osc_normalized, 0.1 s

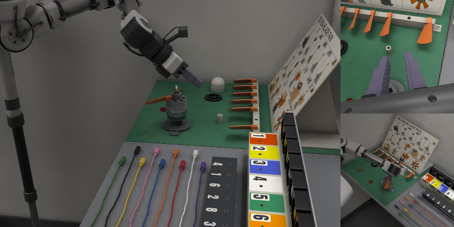R 781 -7 982, 65 33 -68, 44 -90 -1, 23. Base. Camera 909 -1207 1437, -15 90 -42, 99 16 -1

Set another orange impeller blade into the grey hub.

[0.136, -0.019, -0.058, 0.000, -0.010, -0.090, 0.57, 0.000, 0.000, 0.000]
